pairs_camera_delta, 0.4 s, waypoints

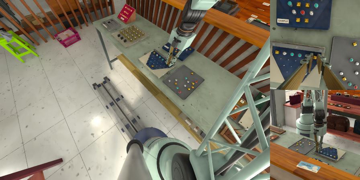R 284 -226 734, 0 45 89, 62 70 -36, 19. Camera 1457, 0 -45 -89

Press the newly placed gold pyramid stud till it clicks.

position x=-1 y=-4 z=-10 rotation rx=+0.5 ry=+0.0 rz=+0.0
